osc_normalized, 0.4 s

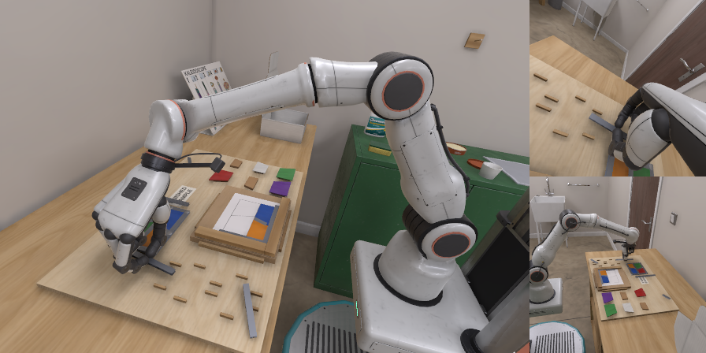R 664 223 34, 1 0 -100, 18 98 0, 0, tips 24 55 155, 27 77 156, 9 63 92, -14 60 82, -31 58 75. Base. Camera 391 541 484, 13 -85 -51, -97 -22 12

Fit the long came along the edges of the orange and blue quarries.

[-0.011, -0.015, 0.029, -0.002, 0.002, -0.069, 1.00, 0.000, 0.000, 0.000, 0.000, 0.000, 0.000, 0.000, 0.000, 0.000, 0.000, 0.000, 0.000, 0.000, 0.000, 0.000, 0.000, 0.000, 0.000]
